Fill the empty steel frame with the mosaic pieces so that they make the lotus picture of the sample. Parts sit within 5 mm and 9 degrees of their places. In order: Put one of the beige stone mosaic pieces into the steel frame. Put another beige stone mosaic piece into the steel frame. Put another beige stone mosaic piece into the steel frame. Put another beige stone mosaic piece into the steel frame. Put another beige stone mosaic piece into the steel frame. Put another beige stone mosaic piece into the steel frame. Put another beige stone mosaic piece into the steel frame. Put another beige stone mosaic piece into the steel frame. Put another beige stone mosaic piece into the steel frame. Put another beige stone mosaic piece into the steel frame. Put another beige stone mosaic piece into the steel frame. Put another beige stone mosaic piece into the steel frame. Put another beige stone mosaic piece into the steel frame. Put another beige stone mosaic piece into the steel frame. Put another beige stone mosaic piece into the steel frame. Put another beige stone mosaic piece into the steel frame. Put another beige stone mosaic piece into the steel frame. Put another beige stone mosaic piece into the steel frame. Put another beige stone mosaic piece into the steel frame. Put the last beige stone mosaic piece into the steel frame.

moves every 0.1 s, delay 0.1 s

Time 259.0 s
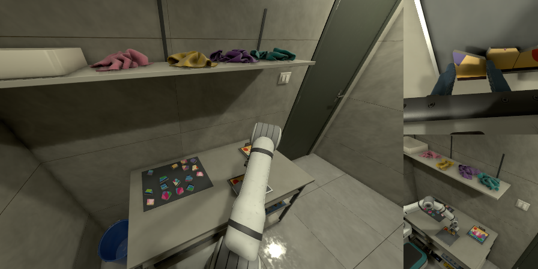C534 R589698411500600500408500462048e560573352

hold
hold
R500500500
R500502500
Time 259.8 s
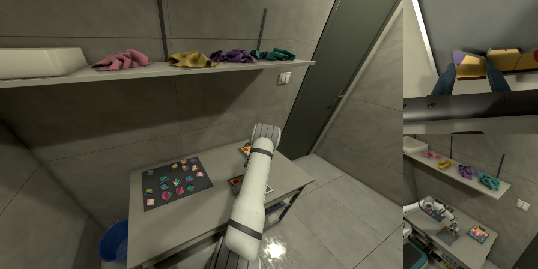C534 R589700411500600500408500461048e560574352

R499503499
R500502500
R500502500
R500501500500500500510
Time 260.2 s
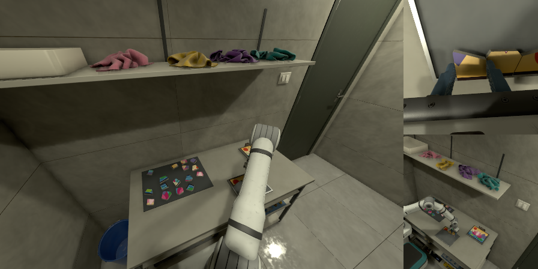C534 R588702411500600500408500461048e560575353

R500501500500500500506
R500500500
hold
hold
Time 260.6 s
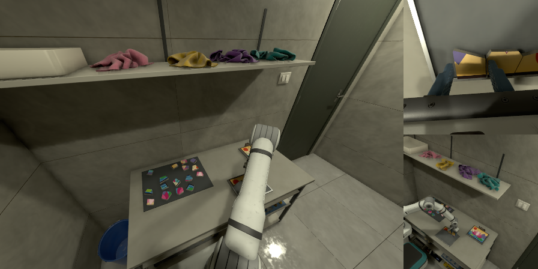C534 R588702411500600500408500461054e560575353

hold
R500497500
R497494500
R488487502
